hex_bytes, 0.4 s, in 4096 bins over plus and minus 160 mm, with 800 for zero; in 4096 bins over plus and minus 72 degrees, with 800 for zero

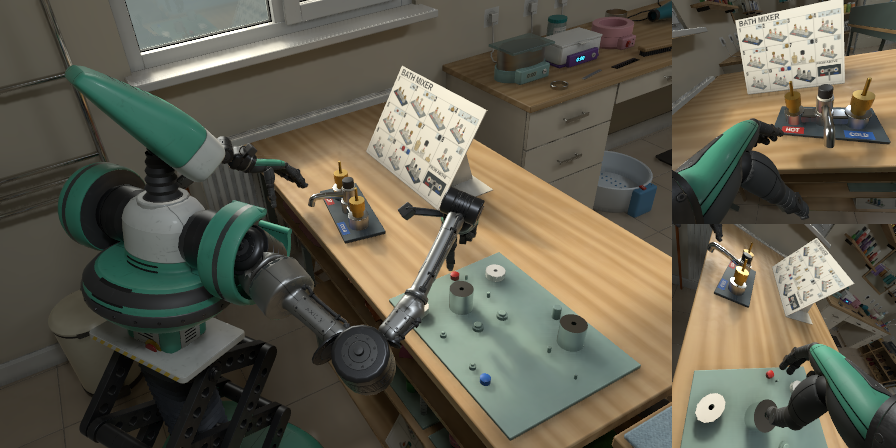R 171 785 958, -1 100 0, 15 0 99, 58, tips 15 10 125, 23 83 125, 6 83 125, -10 41 66, -21 39 59. L -218 855 1362, 36 89 -29, -70 5 -72, 96, tips 15 12 123, 21 -106 124, 4 -106 125, -13 -107 122, -28 -104 102. Base. Camera 927, -6 58 81, 100 10 0

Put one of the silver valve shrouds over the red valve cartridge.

7386F9A1E8007FE7B6664800800800800800800800800800800800800800800800800800800800800800000800800800800800800800800800800800800800800800800800800
